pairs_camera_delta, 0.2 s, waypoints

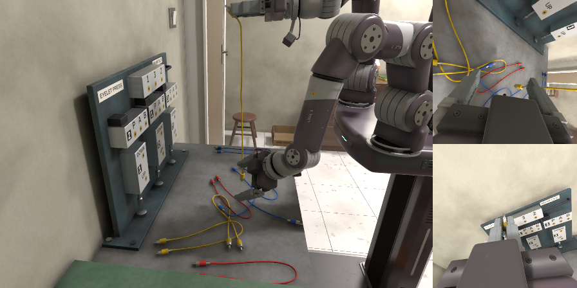R 50 -342 747, -99 2 15, 14 -17 98, 12. L 73 106 848, -57 35 74, 11 -86 50, 94. Base. Camera 592, 0 -91 -42

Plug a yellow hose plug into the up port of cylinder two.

R: position x=+0 y=+0 z=+0 grip=-12 | L: position x=+0 y=+0 z=+0 | base forward=+0 left=+0 turn_left=+0.0
